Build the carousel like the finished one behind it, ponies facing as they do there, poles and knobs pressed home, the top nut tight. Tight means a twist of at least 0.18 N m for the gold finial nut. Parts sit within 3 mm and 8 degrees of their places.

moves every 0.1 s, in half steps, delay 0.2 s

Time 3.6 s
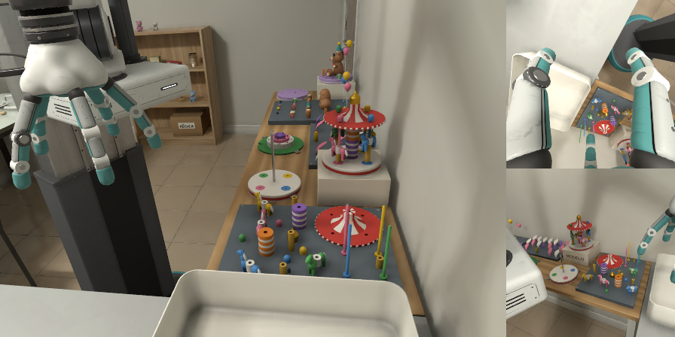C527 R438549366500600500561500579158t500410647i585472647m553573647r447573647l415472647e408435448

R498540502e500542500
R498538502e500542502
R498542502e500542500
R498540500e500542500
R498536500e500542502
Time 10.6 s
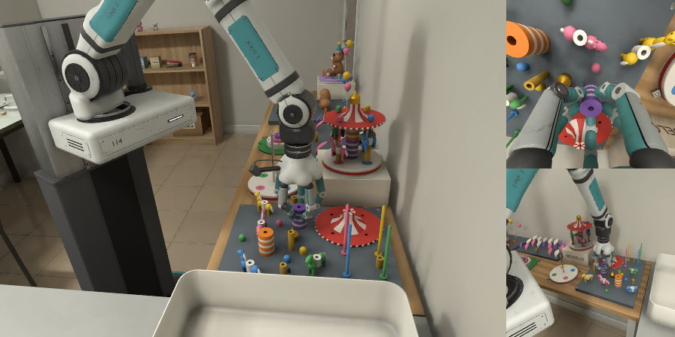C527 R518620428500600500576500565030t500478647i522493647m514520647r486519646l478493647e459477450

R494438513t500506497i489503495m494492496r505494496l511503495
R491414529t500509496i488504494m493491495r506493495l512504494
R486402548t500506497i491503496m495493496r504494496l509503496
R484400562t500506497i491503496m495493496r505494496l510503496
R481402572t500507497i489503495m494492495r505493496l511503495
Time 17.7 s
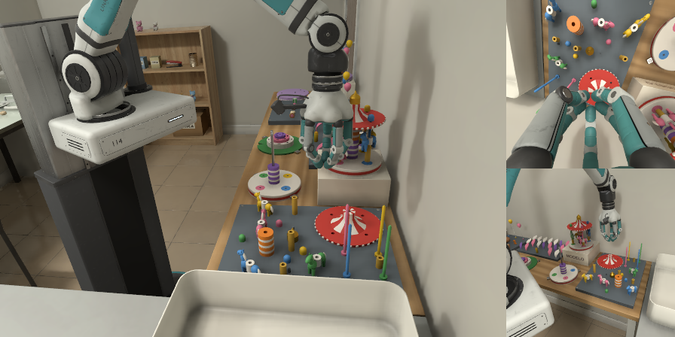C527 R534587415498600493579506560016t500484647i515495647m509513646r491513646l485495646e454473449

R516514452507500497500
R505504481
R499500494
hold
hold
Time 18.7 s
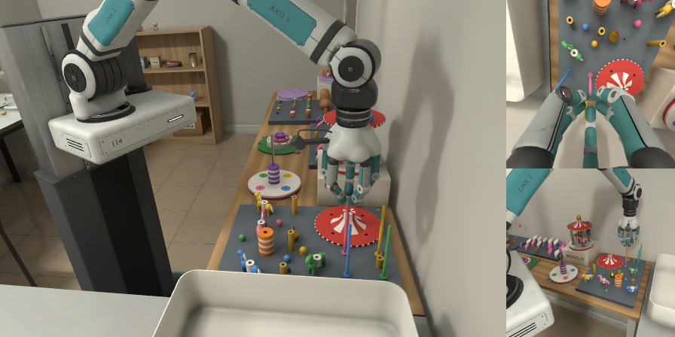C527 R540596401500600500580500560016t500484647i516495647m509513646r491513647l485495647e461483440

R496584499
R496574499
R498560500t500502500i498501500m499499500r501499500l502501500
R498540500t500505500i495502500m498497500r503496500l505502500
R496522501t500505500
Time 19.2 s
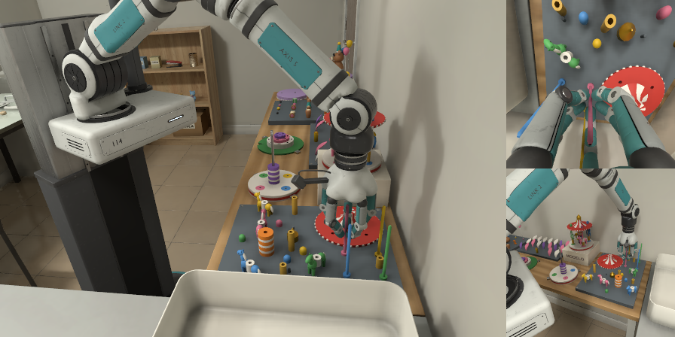C527 R540618401500600500580500560016t500484647i516495647m509513646r491513647l485495647e468493437

R498508500t500505500i495502500m497496500r503496500l505502500
R498502500t500505500i494502500m497496500r503495500l506502500
Rt500506500i494502500m497496500r503495500l506502500
Rt500507499i492502501m496495499r505493501l508503501
Ri492502500m495493501
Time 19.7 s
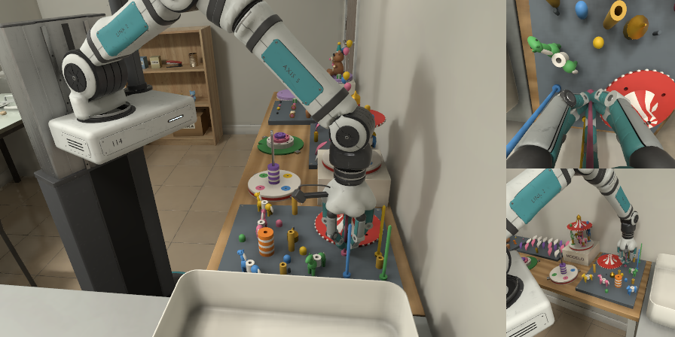C527 R540623401500600500580500560007t500489648i511497648m507510647r493509648l489497648e469495436

Rt500504498i492503499r505494499l506502498
Rt500509494i486504490m494491493r509489490l514504490
Rt500514490i478507483m489484484r513482483l521507483
Rt500518488i474508478m486481479r516479479l526508479
Rt500512493i481506487m491487488r512485487l519506487
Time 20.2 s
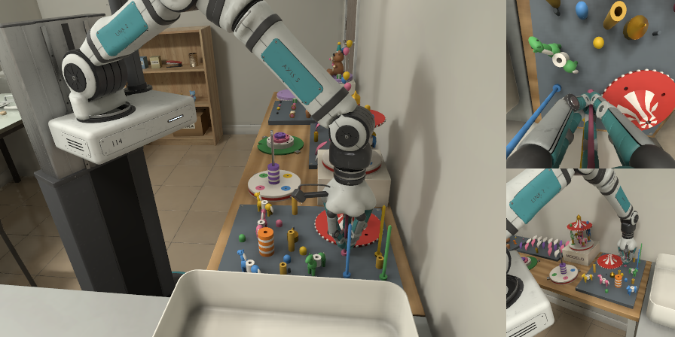C527 R540623401500600500580500560001t500492648i508497651m505507650r494506650l492497650e469495436

Ri482505488r511485488
R498498502500500498500l519505488
R498494502
R498486502t500513493i481506488m490486489r512484488l520505487
R498480500t500514492i479506486m489484488r513482486l522506485
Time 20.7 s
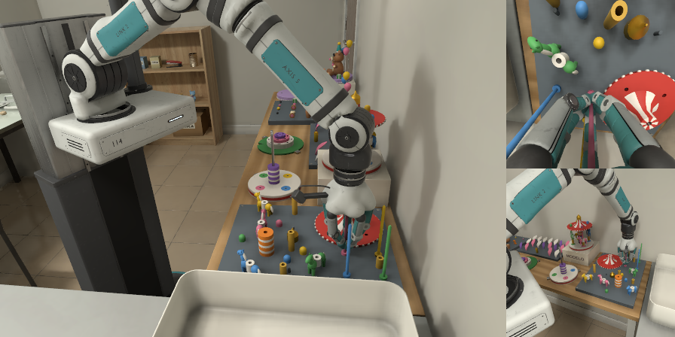C527 R540623401500600500580500560001t500492647i508497649m505508647r494506648l493498649e469495436

R498476500t500513493i481506488m491486489r512484488l520505487
R498470500t500514491i479506485m489484487r513482485l523506484
R498458500t500512493i482505488m491487489r511484488l520504487
R488448514
R472444540m491486489
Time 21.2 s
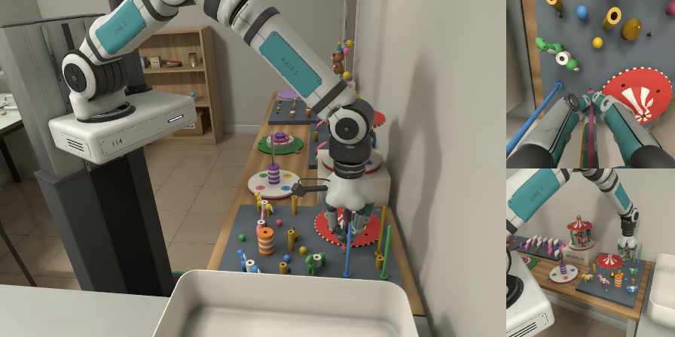C527 R540617401501600500580500560001t500493647i508498649m505508647r495507649l493498649e466491438

R455446570
R443454592r510484488l518505488
R437462604
R433466607t500513492i480505487m489485488r511482486l520506486
R433466607t500514491i478506486m488483487r513480485l522507485
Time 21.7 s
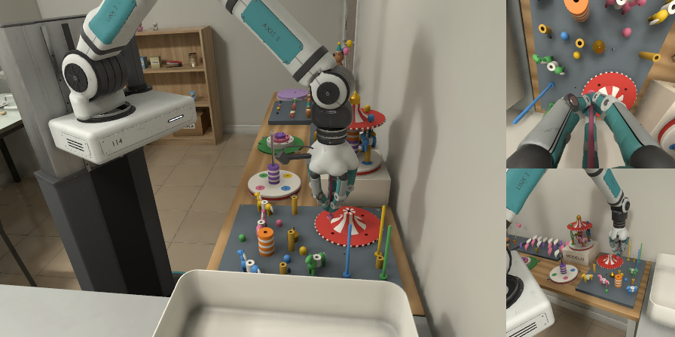C527 R530604417501600499580500560001t500493647i508498649m505508647r495507649l493498648e456474449

R433466607t500516490i476506484m487481485r514479483l524508483
R433466607
R433466607m487481484
R433468607r513479483l524507482
R435472607
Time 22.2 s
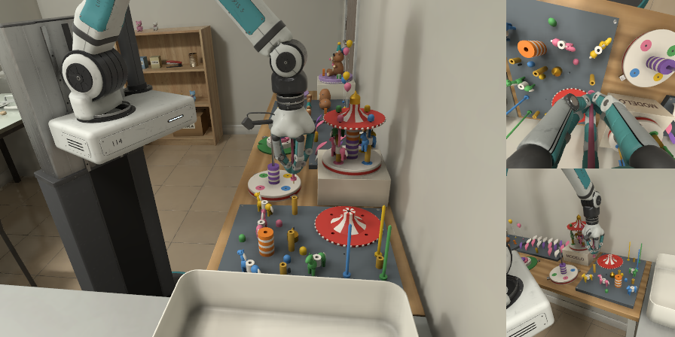C527 R513595446501600499580500560001t500493647i508498649m505508647r495507649l493498648e439460463

R437494604
R441526596
R456564572
R478594535
R493594509
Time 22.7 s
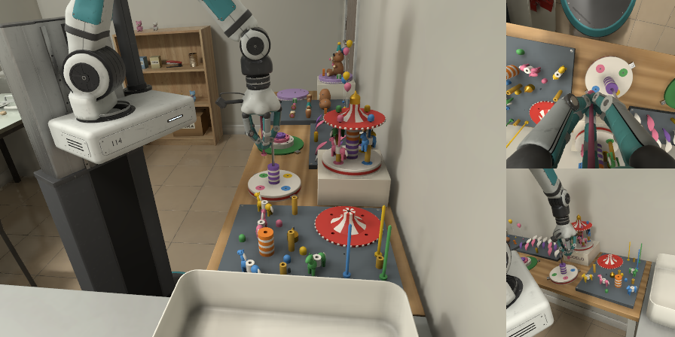C527 R497596473501600499580500560001t500493647i508498649m505508647r495507648l493498648e431456472

R498568498
R498536498
R498514500t500513492i480505487m489484487r511481486l521507485
Rt500511493i483504490m491486490r509484489l519506488
Rl518506488
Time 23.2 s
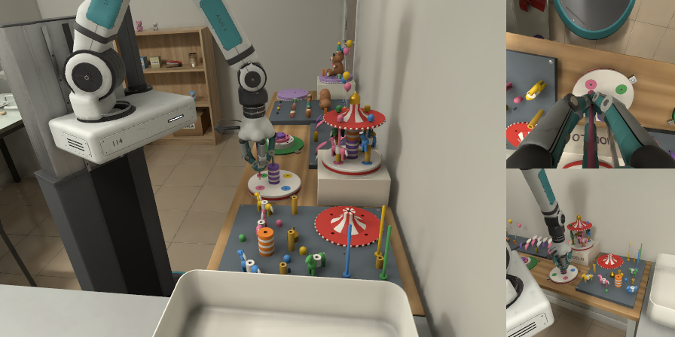C527 R495614476500600500580500560001t500493647i508498649m505508647r495507649l493498648e444462473

hold
R496506497t500512493l519507487
R494518497
R494524497500500502500i482504489m490485489r509483488l520507486
R498524498t500514492i480505487m489484487r510481486l522507485
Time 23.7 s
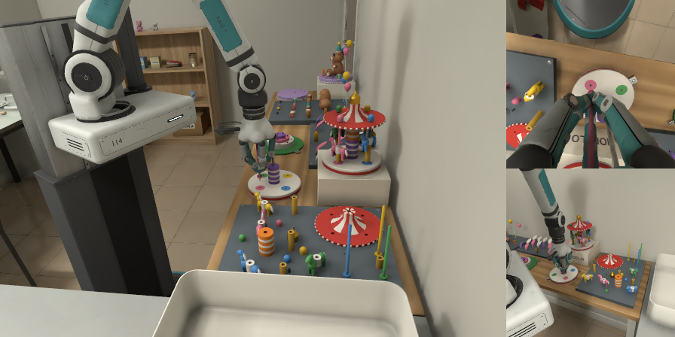C527 R495615476501600500580499560001t500493647i508497649m505508647r494507649l493498648e445463473

R502518498t500516490i478506485m488482485r512479484l524508483
R504514501i477506484m487481484r512478483l525508482
R504512501l524508482
R500512500
R500510502
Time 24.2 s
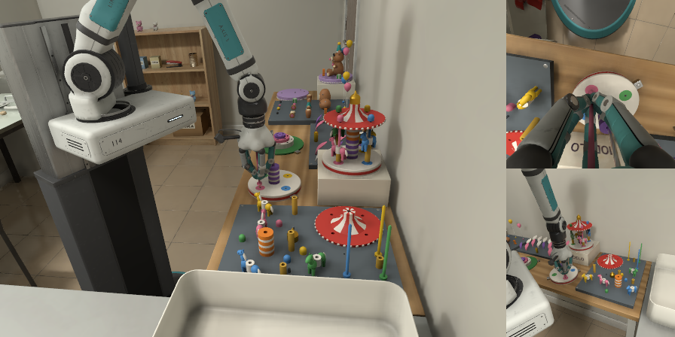C527 R495620475501600501580499560001t500493647i508498649m505508647r494507649l493498648e449466473

R500506502
hold
hold
hold
R500510500
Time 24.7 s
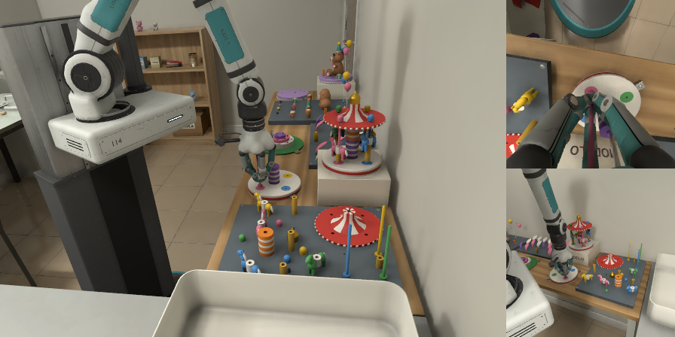C527 R495621475502600501580498559001t500493647i508498649m505508647r494507649l492498648e450466473

R500520500t500513492i483504489m490486489r509484488l519506487
R500526500t500504498i494501497m497495497r503494497l507502497
R500534500t500499500i501500499m500501500r500501500l499500499
R498534500m500501500r499501500
Rt500499500i501500499m500501500l499500499
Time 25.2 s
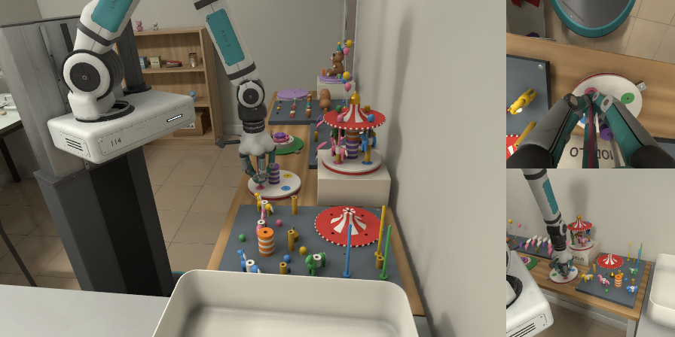C527 R495623475502600501580498559002t500492647i509497649m506508647r494507649l492497649e452467473

Ri501500499m500501499r499501499l499500499
Rt500497499i503500499m502502499r498503499l497499499
Rt500493499i507499499m504505499r497505499l493498500
Rt500491499i507499499m504506500r498505500l492498500
Rt500495499i504499499m503503500r499504499l494499500
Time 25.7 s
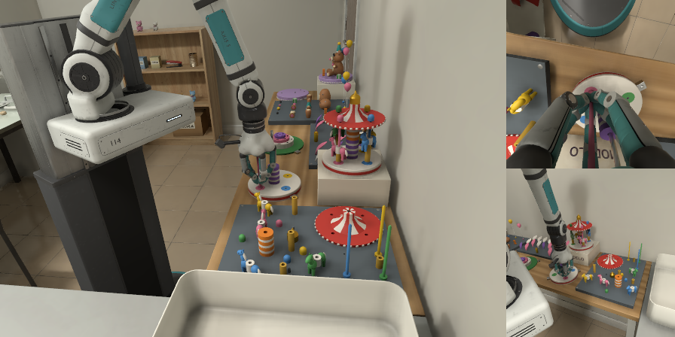C527 R495623475503600501580497559009t500488647i512496647m507511646r492510647l489496647e452467473

R496530499t500498500m501500501l497500500
R496516499t500501500i499500500m500499500r500501499
R498500500r499500500l501500500
R498484500
R500464500
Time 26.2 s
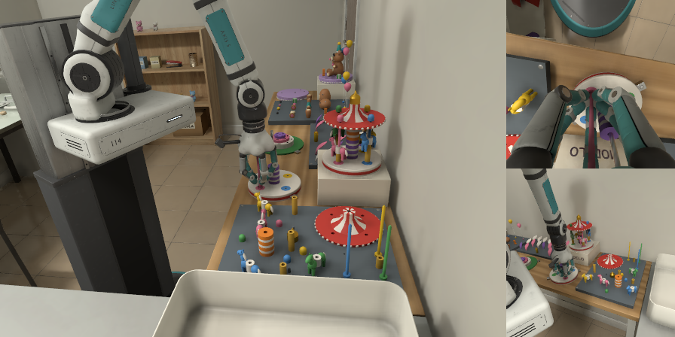C527 R495622475502600501580498559017t500483646i516495647m510513647r491513646l484496647e451467473

R500426500
R502396500
R507378491
R512380476500502502500
R528394450500506502500
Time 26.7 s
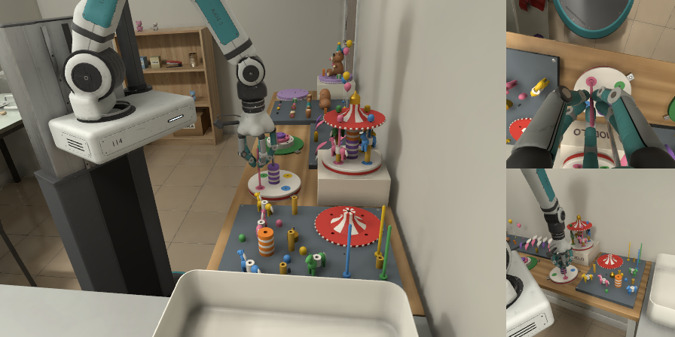C527 R496602475501600500580499560016t500484646i515496647m510513647r491513647l485495647e435458472

R544414428500508502500i500499500
R557444408500510502500
R565468397500512502500
R565484393498512500500
R565492393498512500500
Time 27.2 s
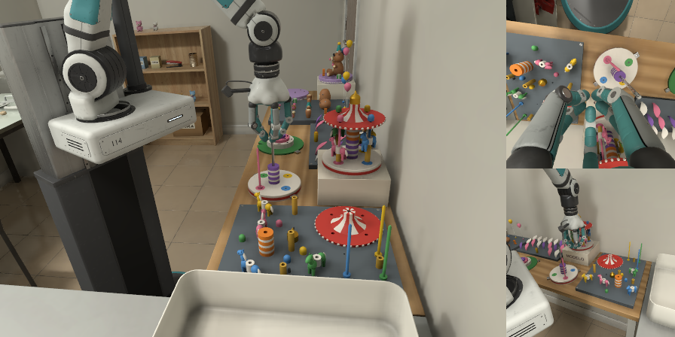C527 R508583455499600501585500553016t500484646i516495647m510513647r491513647l485495647e430456466

R565496393498512500500
R566500391498512500500
R565506393498510498500
R565510393498510498500
R565514395498512498500
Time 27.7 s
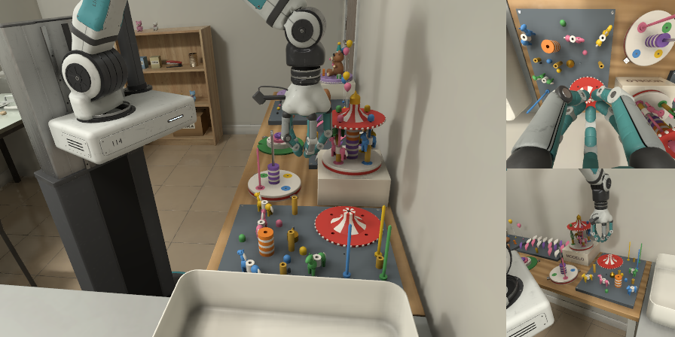C527 R526583426499600500590500544016t500484646i516495647m510513647r490513647l485495647e445465455

R565516395498512500500
R565520395500512500500
R565522395500512498500
R560522400498510498500
R555518409498510498500
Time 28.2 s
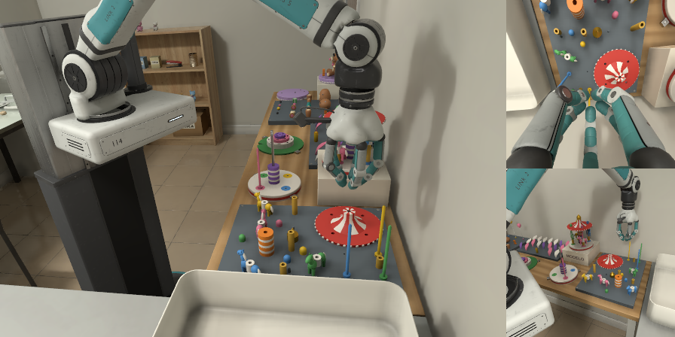C527 R544588398499600501594501534016t500484646i516495647m510513647r490513647l485495647e461484440

R541514433498508498500
R525508457
R511500481498502498500
R501498494
hold
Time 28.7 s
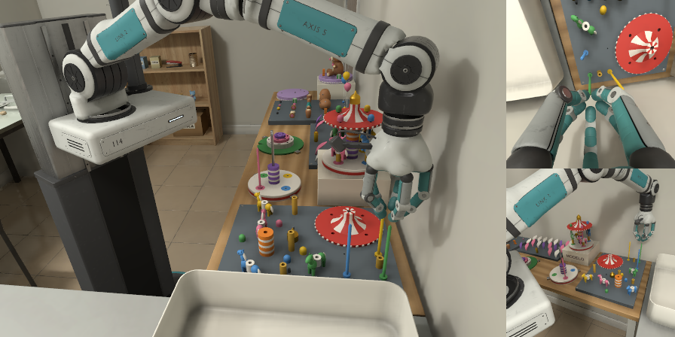C527 R554591382499600500596500528016t500484646i516495647m510513647r490513647l485495647e469500431

hold
R498512500
R498532502
R496558501
R496578501
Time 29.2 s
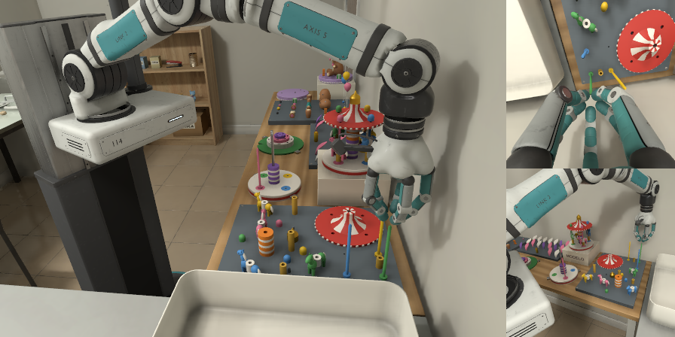C527 R554595382500600500596500528016t500484646i516495647m510513647r490513647l485495647e469502431

R496586499
R498586500
R498574500
R496560499t500501500i498501500m499499500r501499500l502500500
R496538499t500504500i495502500m497496500r503496500l505501500
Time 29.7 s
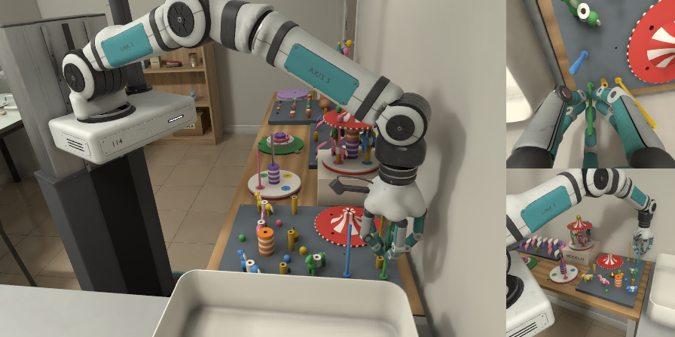C527 R554616382500600500596500528016t500484646i516495647m510513647r490513647l485495647e473512429

R496522499l505501500
R498510502t500505500i494502499m497496500r503496500l506502499
Rt500505500i494502499m497496499r503495499l506502499
Rt500505500i493502500m496495500r503495500l506502500
Rt500506499i492503501m496495500r504494500l507502501
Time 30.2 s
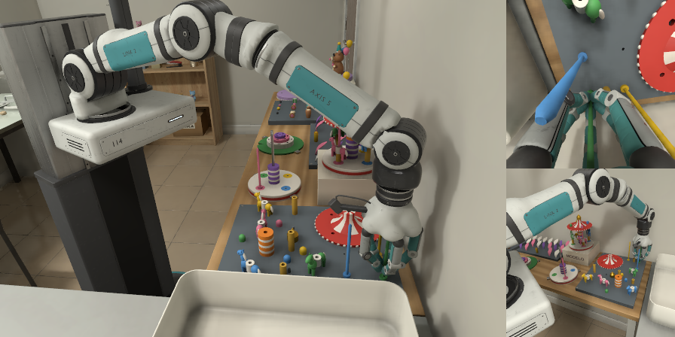C527 R554623382500600500596500528008t500488647i511496648m507510647r493510647l489496647e474516428

R496500499t500507499m495493501r505494501l507502501
Rt500504498i491503497m495493498r505494498l507501496
Rt500506497i491503493m495493494r506494494l508502493
Rt500506495i489503490m494491490r507491490l511503490
Rt500512492i482506485m490486486r511485486l519506486
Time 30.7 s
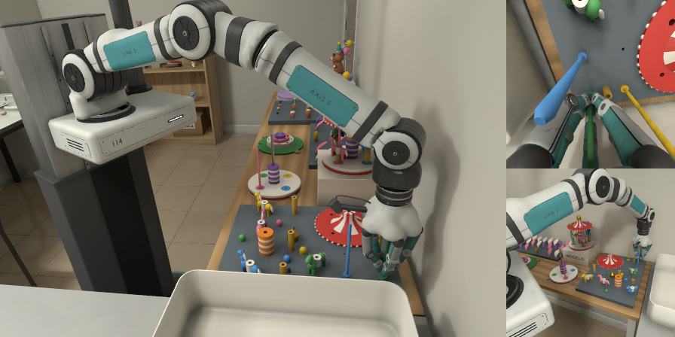C527 R554623382500600500596500528002t500491648i508498650m505507650r494507650l491497650e474516428

Rt500515490i476508482m486481483r514481483l523507483
R498496500i477507484
R498490500i478507484m487482485
R498482500l522507484
R498476500m487483485
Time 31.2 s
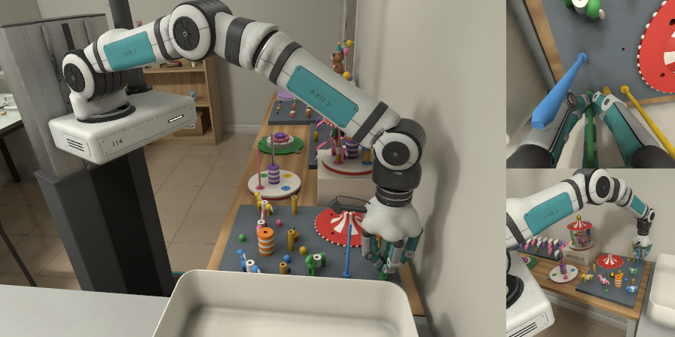C527 R554622382500600500596500528001t500492646i507498648m505507647r494507648l492498648e474515428

R496474499
R496466499
R496452501
R492430511
R484412526
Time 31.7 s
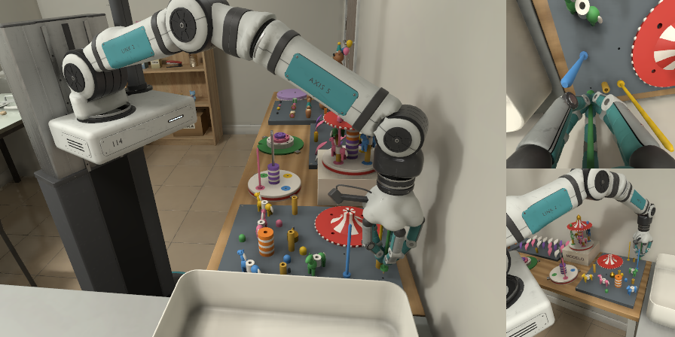C527 R554614382500600500596500528001t500492646i507498648m505507647r494507648l492498648e473510429

R472406552
R460412575
R454418588
R451420592t500515490l521508485
R449422593
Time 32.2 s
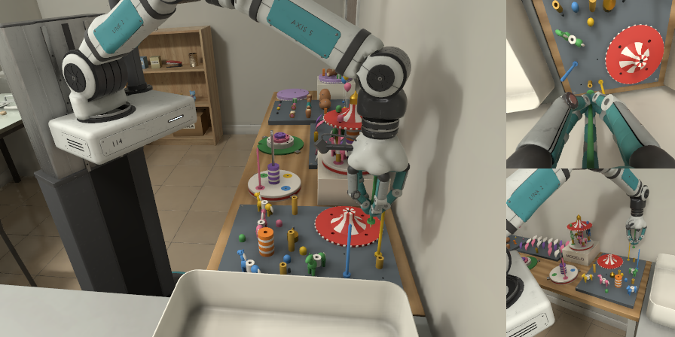C527 R547592397501600499596500528000t500492646i507498647m505506647r494507647l492498648e463486439

R449424593
R448430597
R448436599
R446444603
R445452607i479507485m487484486
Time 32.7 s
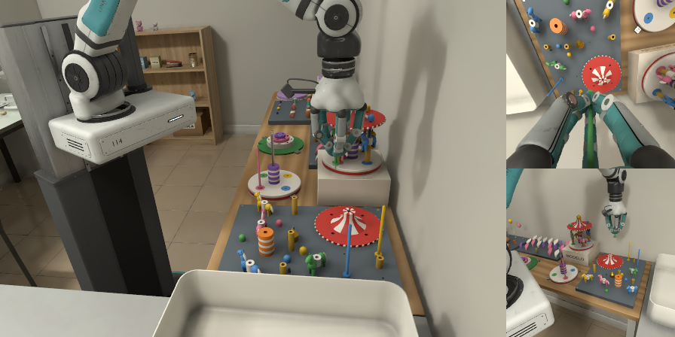C527 R534573423500600499596500528000t500492646i507498647m505507647r494507647l492498648e447466454

R442464610
R442476612
R442490614
R440500614
R440514614
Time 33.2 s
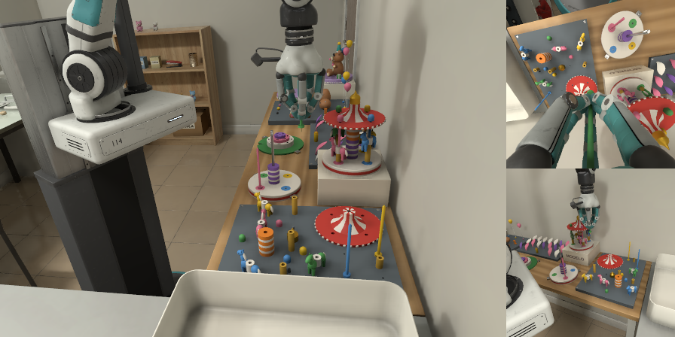C527 R519565452500600499596500528000t500492646i507498647m505507647r494507647l492498648e429456466

R442524612
R442534610t500516490r515481483
R445544605
R451564592
R460586577
